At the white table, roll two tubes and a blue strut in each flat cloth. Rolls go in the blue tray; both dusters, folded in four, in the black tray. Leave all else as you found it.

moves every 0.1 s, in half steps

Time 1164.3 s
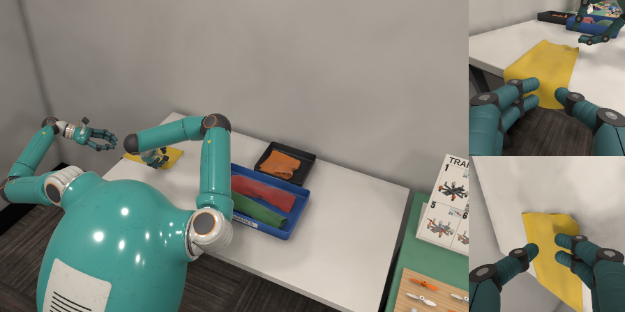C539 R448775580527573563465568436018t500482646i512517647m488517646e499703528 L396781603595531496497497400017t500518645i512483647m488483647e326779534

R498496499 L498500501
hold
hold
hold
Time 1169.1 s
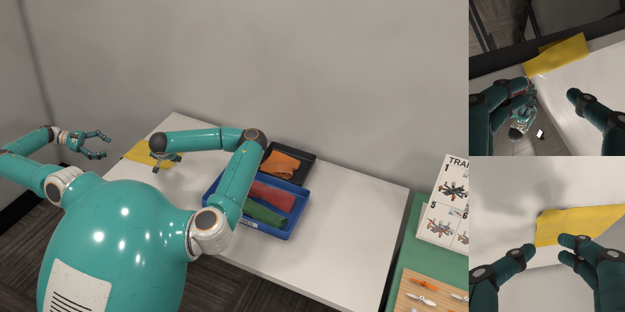C539 R454770572499577563404481522026t500478646i512521647m488521647e528714525 L388788605598515487517468593046t500532645i512470647m488469647e321756542

R502502499500512515500 L502504501466496503500
R502504499498512516500 L501506498466496503500
R502504499498512516500 L501506498466496503500
R502504499500512515500 L500506500466496501500
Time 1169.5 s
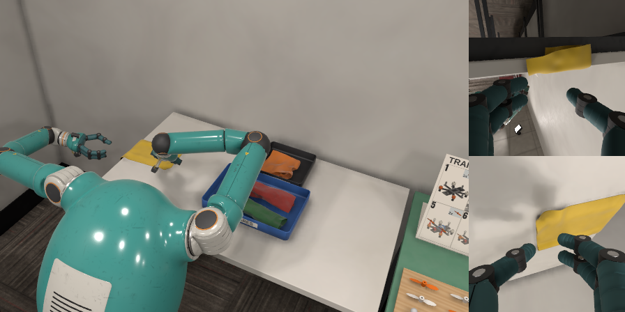C539 R454770571495578563409470530026t500478646i512521647m488521647e530717525 L388789605598513487514493599046t500532645i512470647m488469647e321755543

R502504499500512515500 L502506501466496501500
R502504499500512515500 L502506499466498503500
R502504499500512515500 L502504499466498503500
R502506499500512515500 L501504498466496503500t500504501i500495500m500496500
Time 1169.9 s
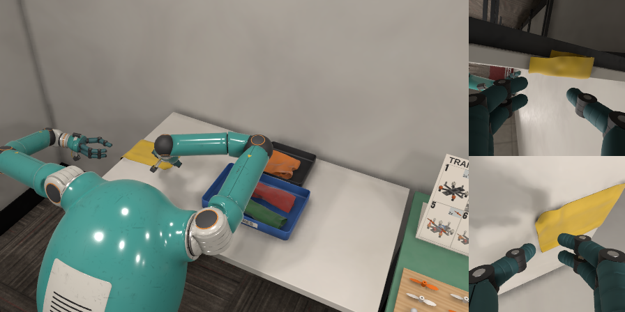C539 R454771571493577564416461538026t500478646i512521647m488521647e532720524 L388790605598511486512519598046t500532645i512470647m488469647e322754544

R502506499498512514500 L500506500466496503500t500505501m500495500
R502504499498512514500 L502506501468496503500t500504500i500495500
R502506499500512515500 L502504499468498503500
R502506499500512515500 L502504499465498505500
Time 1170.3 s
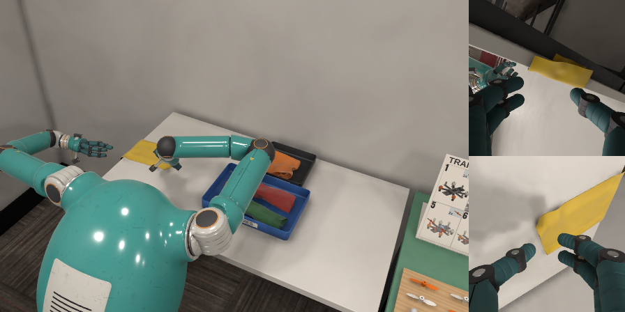C539 R455772571490576564425452546026t500478646i512521647m488521647e534724524 L388791604598510486509542590055t500537646i512465647m488465647e322753545

R500506500500512515500 L502504499465498505500
R500506500500512515500 L502504499465498505500
R500506500498512514500 L502506499465498505500
R502506501498512514500 L504504499465498505500
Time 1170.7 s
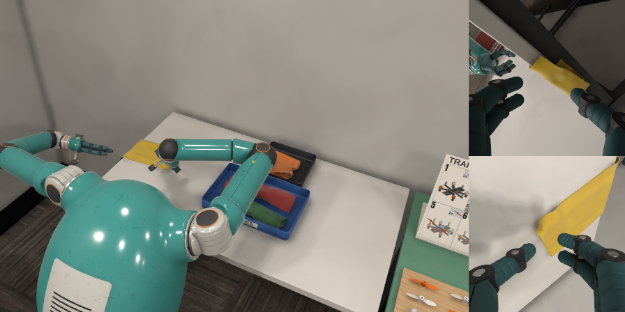C539 R455773571488576564435445552026t500478646i512521647m488521647e536727524 L389792604598510485505565576055t500537646i512464647m488465647e323753547

R501508502498512516500e509512496 L504504499468498503500
R499508502496510515500 L505504497468498503500
R499508502496510513500 L505504497465498505500
R501508504498512514500 L507504498465498505500
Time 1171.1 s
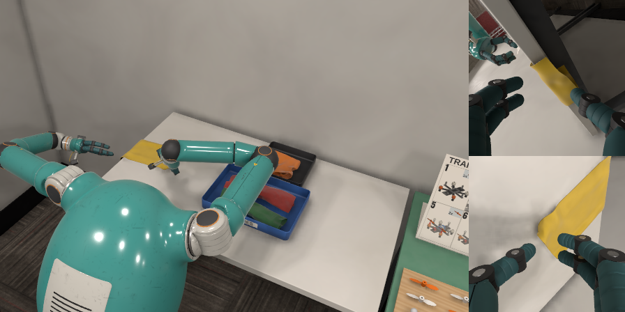C539 R455775571485576564446440559026t500478646i512521647m488521647e538730523 L390793603598509484502582558055t500537646i512464647m488465647e324752548

R501510504498512516500 L506506500465498505500
R501510504496512515500 L507506498465498505500
R501512504496512513500 L507504498467498505500
R500512506498510514500 L507504498467498505500
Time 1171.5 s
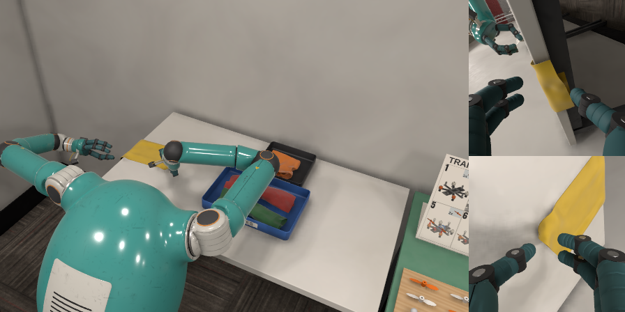C539 R455777572482575563458436565026t500478646i512521647m488521647e539735522 L392794603598508483498594535055t500537646i512464647m488465647e324752549

R500514506498510516500 L505504497466498503500
R502512507496512515500 L507504498466496503500
R500512506496512513500 L507504498465498505500
R498512506499510512500 L507504498469498506500
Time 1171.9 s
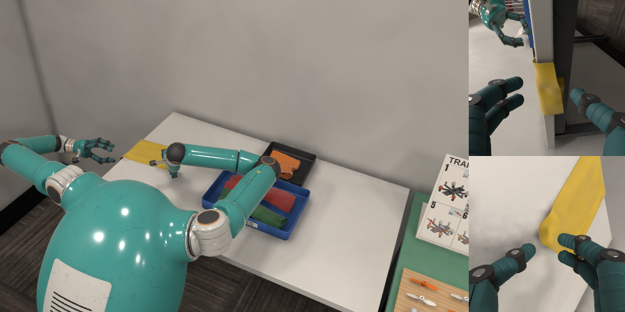C539 R455780573479575563471434569026t500478646i512521647m488521647e540740522 L393795603598507483495599510055t500537646i512464647m488465647e325752549

R499508504500506508500 L504502499480498503500
hold
hold
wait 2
L502500501t500503500i500497500m500496500
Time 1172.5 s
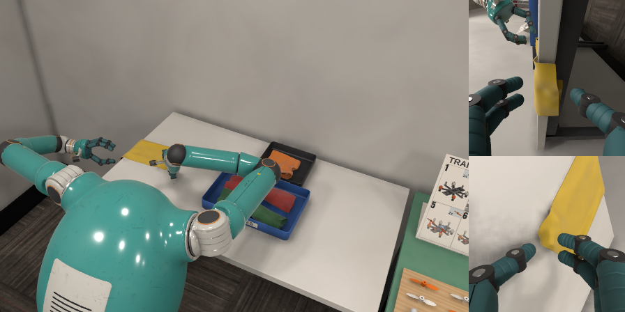C539 R455781574478574563475433570026t500478646i512521647m488521647e540741521 L394795602598507483493600501055t500537646i512464647m488465647e325751550

L506502502500502500500
L510502503500504500500
L512502503
L512502503500502500500
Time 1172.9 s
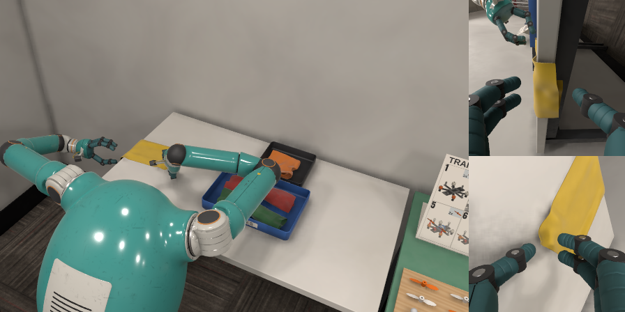C539 R455781574478574563475433570026t500478646i512521647m488521647e540741521 L396795603598507481493600501061t500540645i512462647m488461647e326753551

L512502503500504500500
L512500503
L512500503500502500500
L512500503500502500500
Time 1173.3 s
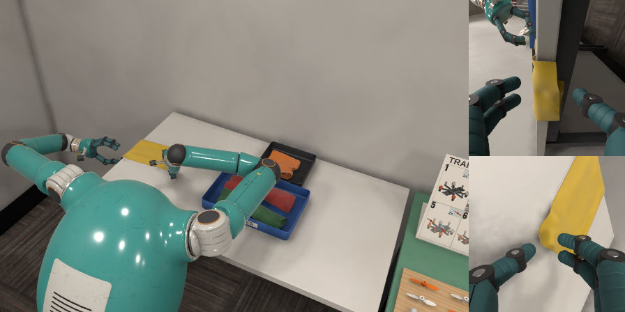C539 R455781574478574563475433570026t500478646i512521647m488521647e540741521 L398795604598507479493600501061t500540645i512462647m488461647e327754552

L510502503500504500500
L510502501
L512500501500502500500
L512500501t500502500i500498500m500499500
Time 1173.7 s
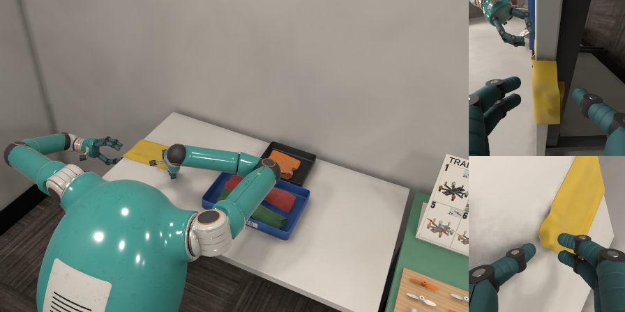C539 R455781574478574563475433570026t500478646i512521647m488521647e540741521 L400796604597507477493600502061t500540645i512462647m488461647e329756553

L512500503500502500500
L510500501t500501500i500499500
L510500501
L510500501500502500500
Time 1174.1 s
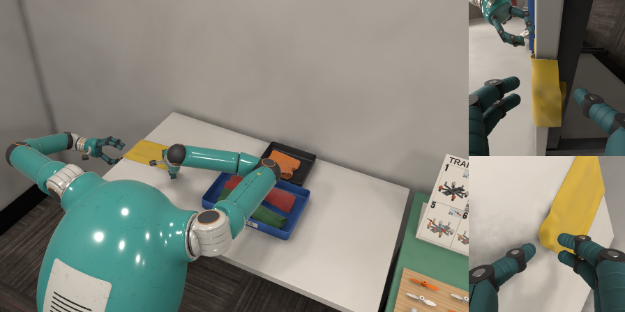C539 R455781574478574563475433570026t500478646i512521647m488521647e540741521 L403796604597507476493600502063t500541645i512460647m488460647e330757554

L512500501
L512500501
L511500499
L511500499
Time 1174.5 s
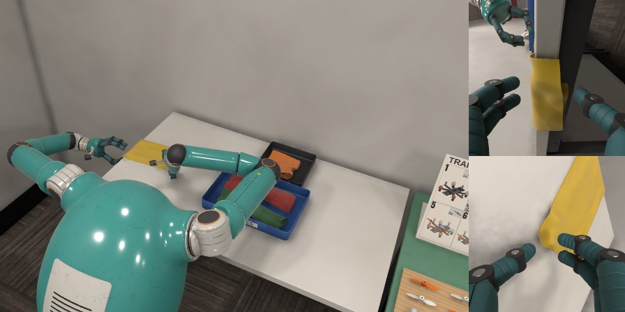C539 R455781574478574563475433570026t500478646i512521647m488521647e540741521 L405796604597507475494600502063t500541645i512460647m488460647e330757555

L513500499
L513500499
L511500499
L511498499
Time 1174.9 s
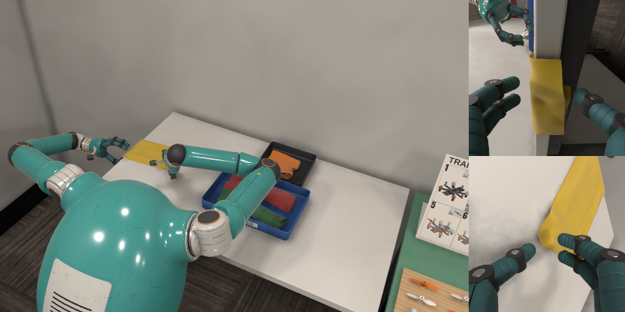C539 R455781574478574563475433570026t500478646i512521647m488521647e540741521 L408796604597507475494600502063t500541645i512460647m488460647e331758555

L511498497
L511498497
L509498496
L511498497
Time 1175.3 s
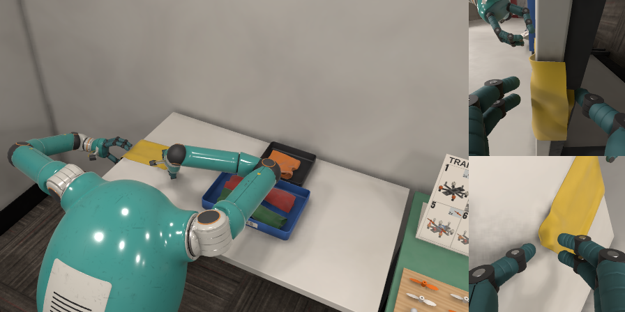C539 R455781574478574563475433570026t500478646i512521647m488521647e540741521 L410795603597507475494600502063t500541645i512460647m488460647e331758555

L509498496
hold
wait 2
L499498502t500499500i500501500m500501500
L499494502t500496500i500504500m500504500
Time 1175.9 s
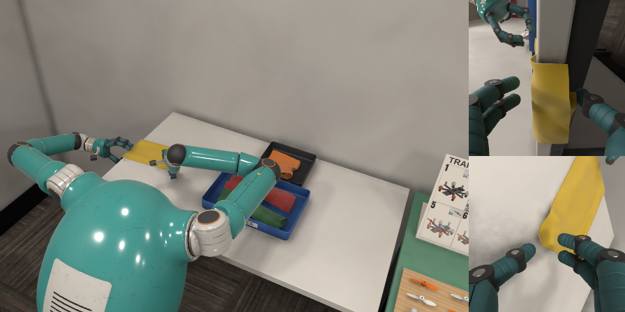C539 R455781574478574563475433570026t500478646i512521647m488521647e540741521 L411795603597507475494600502063t500541645i512460647m488460647e331757555

L499492502t500494499
L499492502499498502500t500497500
L498494501t500494499i500505499m500505499
L493498502500500500500t500501501i500501500m500501500
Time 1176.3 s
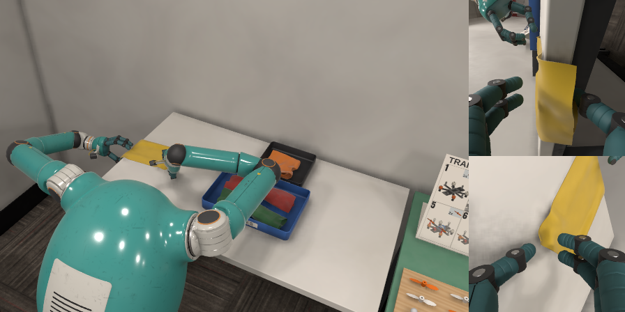C539 R455781574478574563475433570026t500478646i512521647m488521647e540741521 L411793603597508476493600501054t500536645i512464647m488465647e330756555

L491500504
L488498505t500500501i500500501m500500501
L488496505t500494499i500504499m500504499
L488496507t500497500i500503500m500503500
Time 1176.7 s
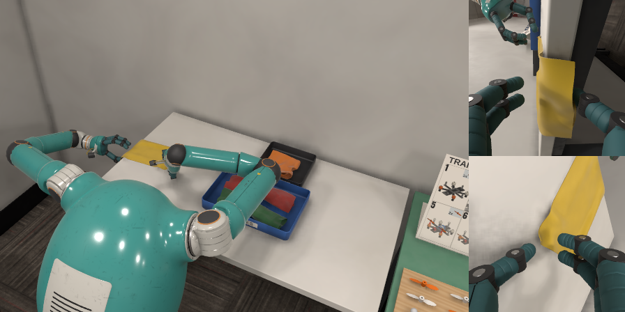C539 R455781574478574563475433570026t500478646i512521647m488521647e540741521 L409793604597507476493600502052t500535646i512466647m488466647e330756555

L490496506t500494499i500505499m500505499
L490496506t500497500i500503500m500503500
L488494505t500495499i500503499m500503499
L488494505t500488497i500509498m500509498
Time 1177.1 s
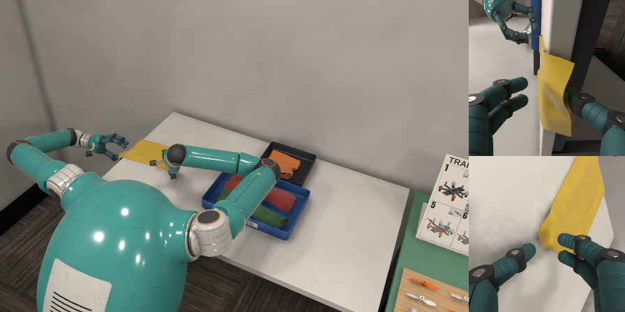C539 R455781574478574563475433570026t500478646i512521647m488521647e540741521 L406792606597507476493600502042t500530645i512470646m488470646e330755555

L491494504t500498500i500501500m500501500
L493492504t500494499i500505500m500505500
L493490504t500506502i500498502m500498502
L493490504t500502501i500501501m500501501
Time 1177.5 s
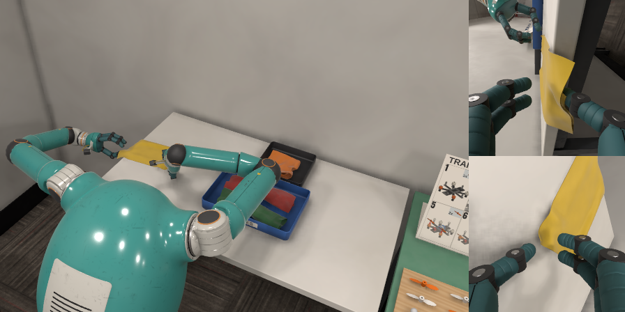C539 R455781574478574563475433570026t500478646i512521647m488521647e540741521 L404790606597507476493600502032t500524644i512474646m488475646e330754555

L493492502t500499500i500501500m500501500
L495492503t500501500i500501500m500501500
L498492501t500497499i500503499m500503499
L498492501t500501501i500501500m500501500
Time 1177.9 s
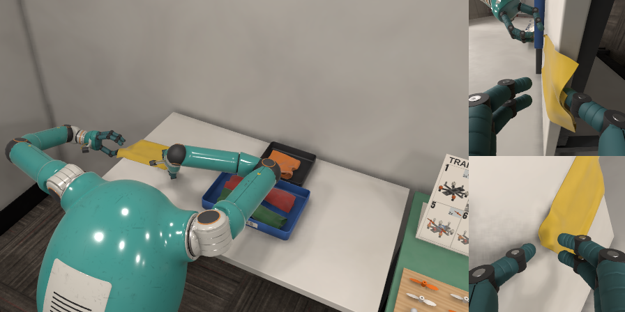C539 R455781574478574563475433570026t500478646i512521647m488521647e540741521 L403789607597507476493600502034t500525645i512475646m488475646e330753555

L498492501
L498494501i500499501m500499501
L500496500
hold
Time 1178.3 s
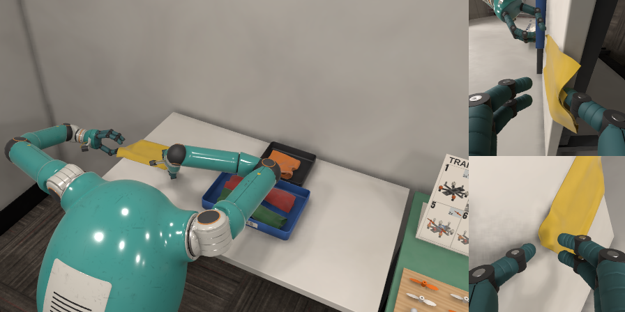C539 R455781574478574563475433570026t500478646i512521647m488521647e540741521 L403787607597507476493600502034t500526646i512475647m488475647e330752555

hold
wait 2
R500502500 L501500498t500497499i500503499m500503499
R499504502 L499500496t500494498i500505498m500505498
R501506502499498502500 L500500494t500498499i500502499m500502499
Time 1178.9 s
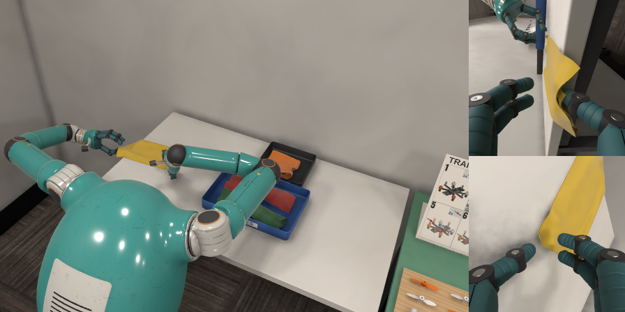C539 R455781574478574563475433570026t500478646i512521647m488521647e540742521 L403787607597507476493600502030t500524645i512477646m488477646e329752555

R501506504501496502500 L502502494t500496499i500503499m500503499
R501504504 L502502494t500502501i500499501m500499501e499490502
R498504506502498501500 L502500492e497488497
R498502506 L500500492
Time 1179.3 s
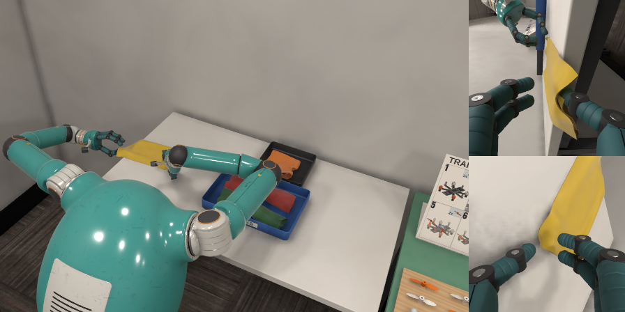C539 R455782575476573564475432569026t500478646i512521647m488521647e541743521 L403787605597507476493600502029t500523645i512477646m488477646e329750554

R498500508500498500500 L500502492
R498500508 L500500492t500497499i500503499m500503499
R498500508 L500500492t500498500i500502500m500502500
R496500507 L500502492t500496499i500503499m500503499
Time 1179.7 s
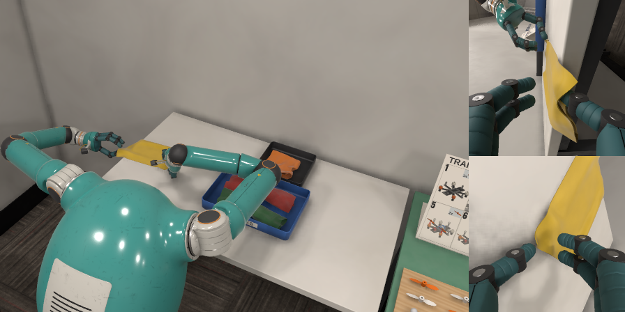C539 R454782577476573563474432569026t500478646i512521647m488521647e541743521 L403787603597507476493600501026t500522645i512479646m488479646e328749553

R496498507 L503502490t500492498i500506499m500506499
R498498508 L502500492t500499500i500501500m500501500
R498498508 L500500492t500503501i500499501m500499501
R496498505 L500500494i500497501m500497501
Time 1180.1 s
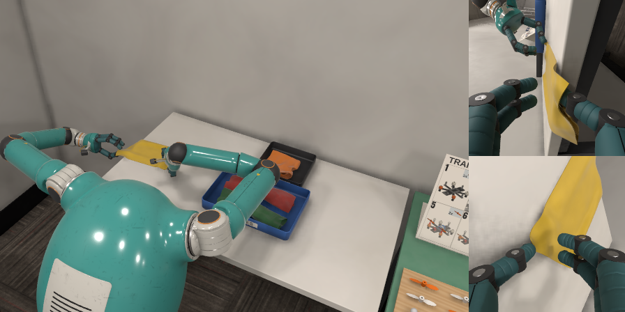C539 R454782578476573563474432569026t500478646i512521647m488521647e540743521 L403788601597507476493600501023t500520645i512480646m488481646e327748553

R496498505 L500500494
L500500494
R499498504
L501500498
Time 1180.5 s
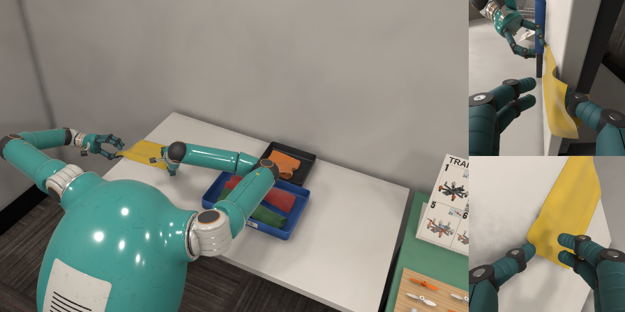C539 R453782579475573563474432569026t500478646i512521647m488521647e539742522 L403788601597507476493600502026t500522645i512479646m488479646e326747552

hold
hold
hold
hold
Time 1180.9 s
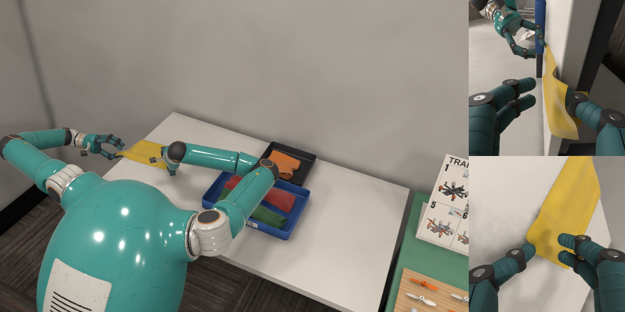C539 R453782579475573563474432569026t500478646i512521647m488521647e539742522 L403788600597507476493600502026t500522645i512479646m488479646e326747552

hold
hold
hold
hold
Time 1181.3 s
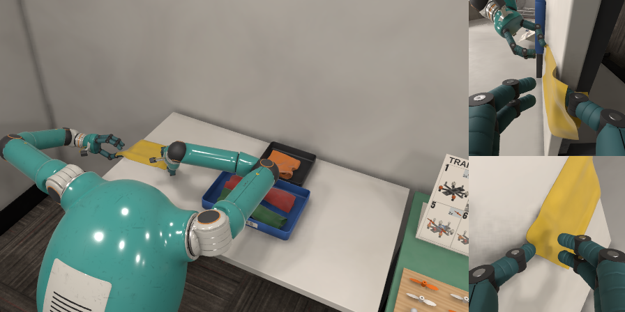C539 R453782579475573563474432569026t500478646i512521647m488521647e539742522 L403788600597507476493600502026t500522645i512479646m488479646e326747552

hold
hold
L500502500t500498500i500502500m500502500
L500504500t500496500i500505500m500505500
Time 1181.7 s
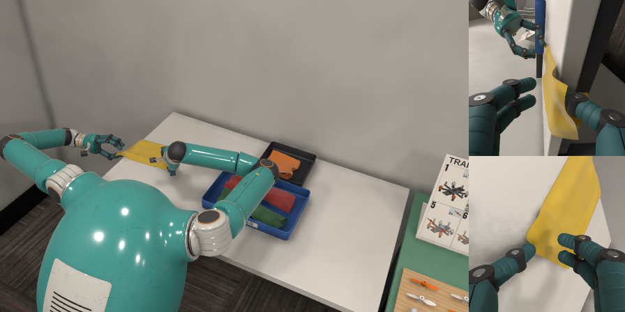C539 R453782579475573563474432569026t500478646i512521647m488521647e539742522 L403788600597507476493600502024t500521645i512480646m488480647e326748552

L501504498t500496500
L502504499t500496500i500505500m500505500
L502504501t500496500i500505500m500505500
L500504500t500496500i500505500m500505500
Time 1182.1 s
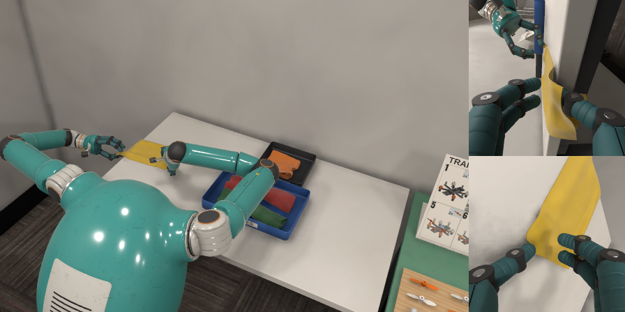C539 R453782579476573563474432569026t500478646i512521647m488521647e539742522 L404789600597507476493600502013t500516645i512486647m488486647e326748552

L500504500t500496500i500505500m500505500
L500504500t500496500i500505500m500505500
L500506500t500496500i500505500m500505500
Lt500496500i500505500m500505500
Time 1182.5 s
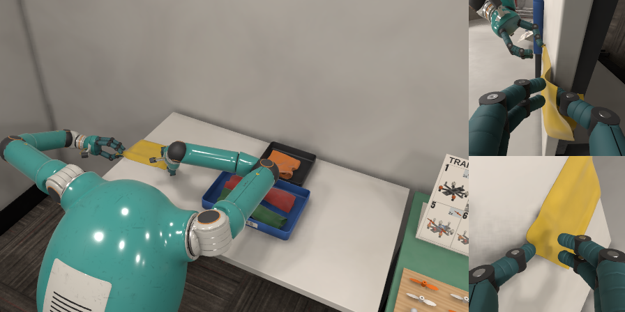C539 R453782579475573563474432569026t500478646i512521647m488521647e539742522 L404790600597507476493600501003t500512645i512492647m488492647e327749552

Lt500496500i500505500m500505500
L502500501t500496500i500505500m500505500
Lt500496500i500505500m500505500
Lt500495500i500505500m500505500
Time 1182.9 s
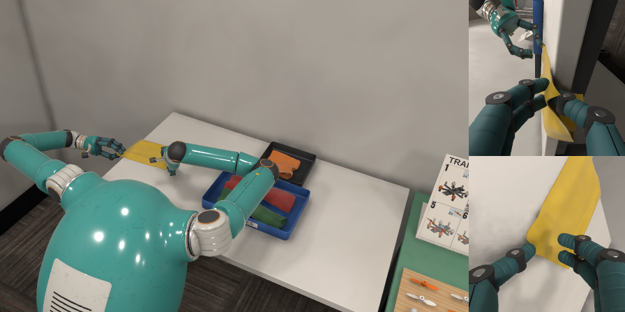C539 R453782579475573563474432569026t500478646i512521647m488521647e539742522 L404790600597507476493600502000t500509646i512495648m488496648e327749552

hold
Lt500494497i500506497m500506497
Lt500483492i500515493m500515493
Lt500474485i500522488m500521488
Lt500472483i500524487m500523487
Li500523487
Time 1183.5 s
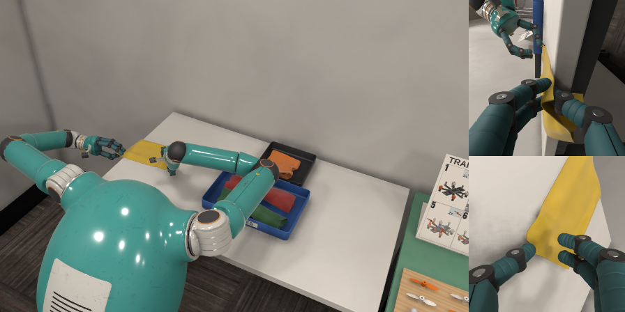C539 R453782579475573563474432569026t500478646i512521647m488521647e539742522 L404790600597507476493600502000t500507646i512498647m488499647e327749552

hold
hold
R501500498494500498500
R501500496487500494500
R501498496481500493500
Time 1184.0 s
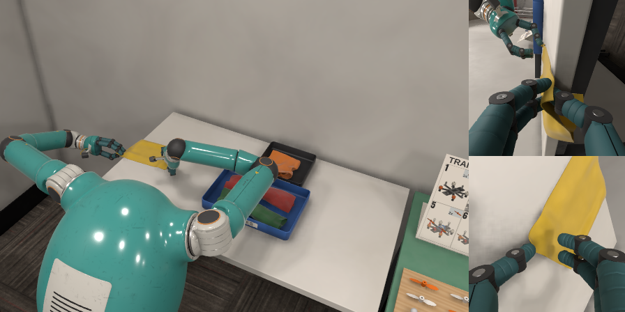C539 R453782579477578559472437573026t500478646i512521647m488521647e538741522 L404790600597507476493600502000t500507646i512498647m488499647e327749552

R501500496479500492500t500499500i500501500m500501500
R501500498478500490500e475472514
R500502500476500489500
R499500502474500490500
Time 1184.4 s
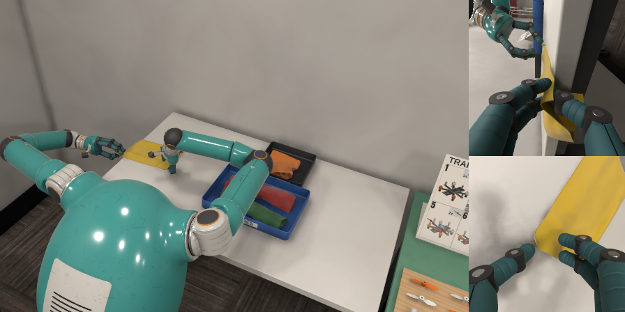C539 R454782578483588544469453582027t500477646i512522647m488522647e534736525 L404790600597507476493600502000t500507646i512498647m488499647e327749552

R499502502472500490500
R499502502472500490500
R498502501472500490500
R499504502474500488500
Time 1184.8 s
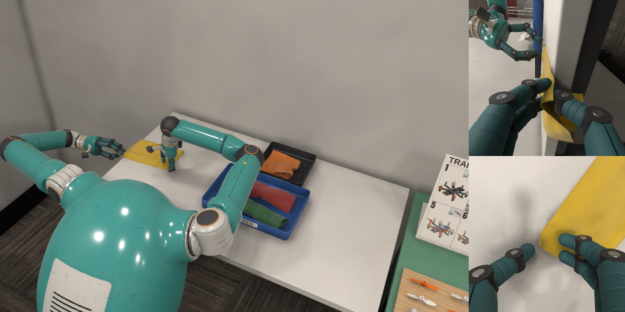C539 R454783578490596525466473590027t500477646i512522647m488522647e526733528 L404790600597507476493600502000t500507646i512498647m488499647e327749552

R499506504474500488500
R499506504476500491500
R497506503477500492500
R499506504481500493500
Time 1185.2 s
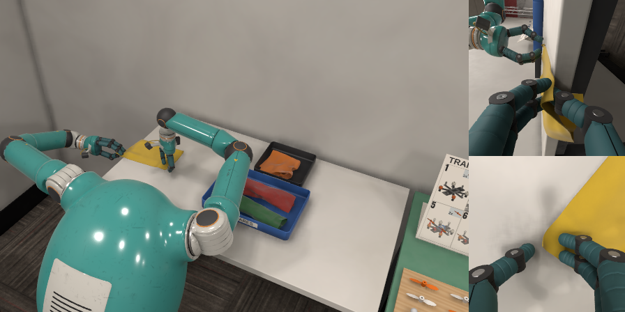C539 R454784578496599509465490593027t500477646i512522647m488522647e517732531 L404790600597507476493600502000t500507646i512498647m488499647e327749552

R499506504485500494500
hold
hold
R500500500500500500500
hold
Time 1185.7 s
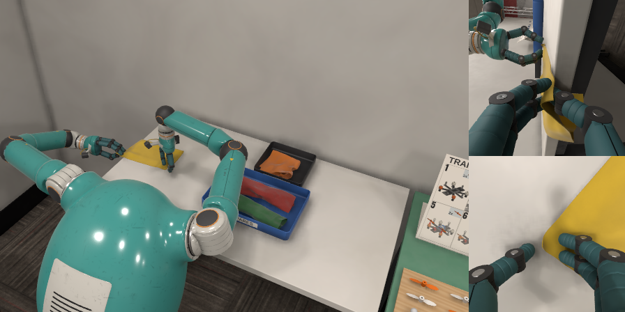C539 R454785579499600503464497593027t500477646i512522647m488522647e513732532 L404790600597507476493600502000t500507646i512498647m488499647e327749552

hold
R500502500
R500504500
R500508500
R500510500
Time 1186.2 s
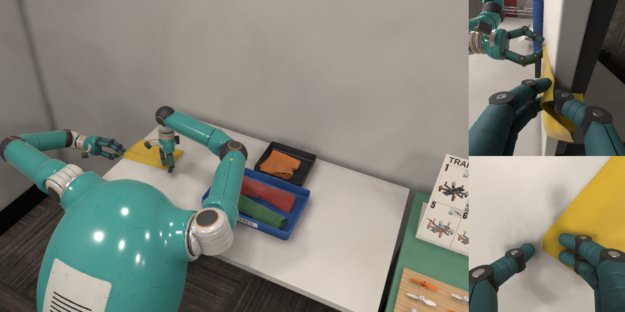C539 R454785579499600503464497593027t500477646i512522647m488522647e513733532 L404790600597507476493600502000t500507646i512498647m488499647e327749552

R500510500
Ri500501500
R500506500
Rm500501501
R501504498
hold
R500504500i500501500m500501501
hold
hold
Rm500502500
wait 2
Rt500505500i500496500m500496500
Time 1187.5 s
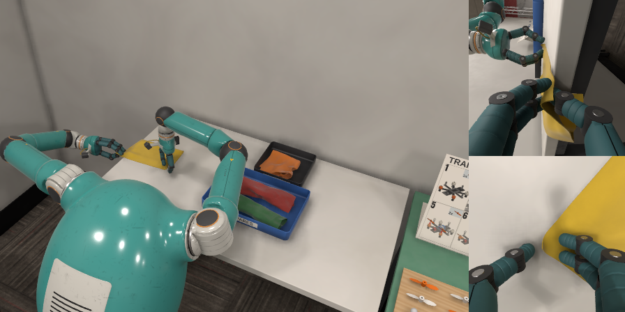C539 R453786579499600503465497593028t500477646i512522646m488522646e513733532 L404790600597507476493600502000t500507646i512498647m488499647e327749552

R499504504
R498504506t500505500i500496500
R498504506t500505500i500496500m500496500
R498502506t500505500i500496501m500497501
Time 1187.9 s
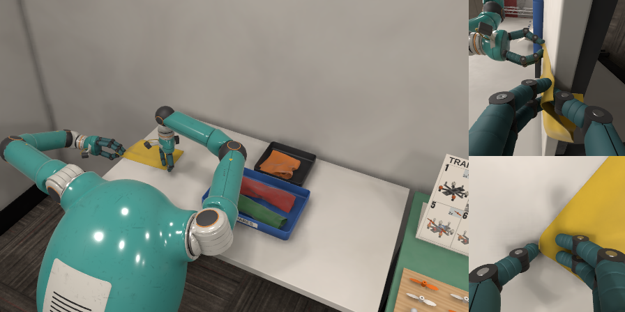C539 R453786580499600503464497593019t500482646i512518646m488518646e512733532 L404790600597507476493600502000t500507646i512498647m488499647e327749552

R498502506t500505500i500496501m500497501
R498504506t500505500i500496500m500497501
R498504506t500505500i500495500m500496500
R498504506t500505500i500495500m500496500
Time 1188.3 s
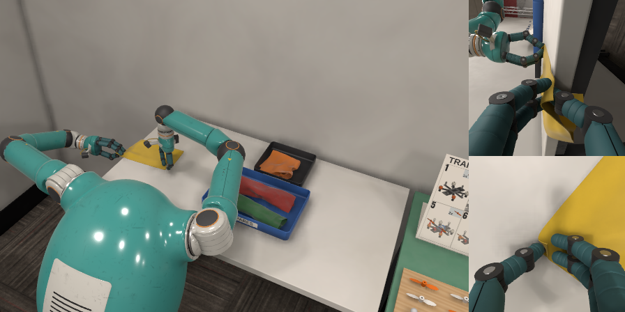C539 R453785581499600503465497593006t500489646i512512646m488512646e511733533 L404790600597507476493600502000t500507646i512498647m488499647e327749552

R498504506t500505500i500495500m500496500
Rt500505500i500495500m500497501
Rt500505500i500495500m500497501
R500504500t500506500i500495500m500496501
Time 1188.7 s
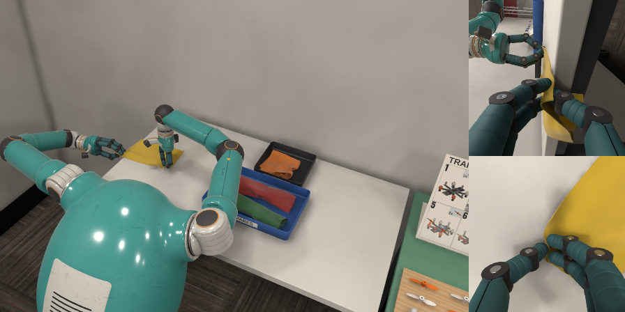C539 R452785582499600503464497593000t500493646i512508647m488509647e511733533 L404790600597507476493600502000t500507646i512498647m488499647e327749552

Ri500494500m500495500
Rt500503499i500493500m500494500
Ri500496499m500494499
Rt500505498m500498499
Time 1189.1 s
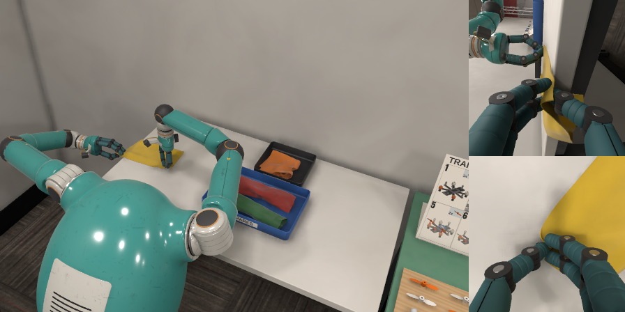C539 R452785582499600503464497593000t500493647i512505648m488504647e510733533 L404790600597507476493600502000t500507646i512498647m488499647e327749552

Rt500516493i500490495m500492496
Rt500525486i500482491m500486492
Rt500529481i500477487m500481489
Rt500527482i500478488
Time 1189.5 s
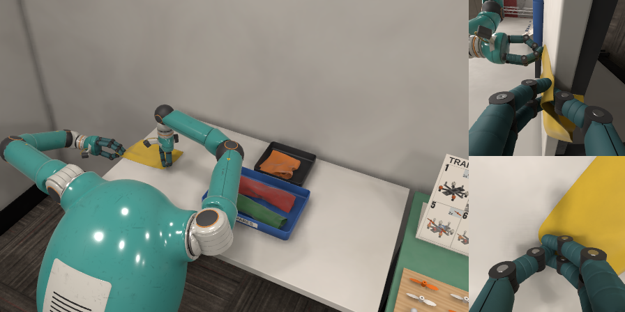C539 R452786582499600503464497593000t500503643i512501646m488499644e510733533 L404790600597507476493600502000t500507646i512498647m488499647e327749552

Rt500521486i500482490
Rm500487493
hold
R500500500
R500496500
